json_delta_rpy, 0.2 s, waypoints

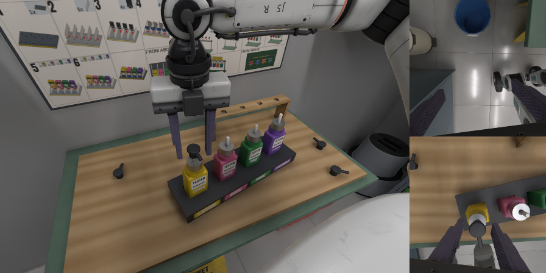R 402 -179 205, -1 0 -100, -37 -93 0, 52. L 250 360 98, 0 0 -100, 0 -100 0, 128. Base. Head -32 42. Camera 141 -44 507, 63 -40 -67, -53 -85 0

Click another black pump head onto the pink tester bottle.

{"right": {"position": {"x": -0.3, "y": -0.4, "z": 16.5}, "rotation": {"roll": 0.0, "pitch": 0.0, "yaw": 0.3}}, "left": {"position": {"x": -0.1, "y": 0.0, "z": -0.1}}, "base": {"forward": -0.2, "left": 0.0, "turn_left": 0.0}}
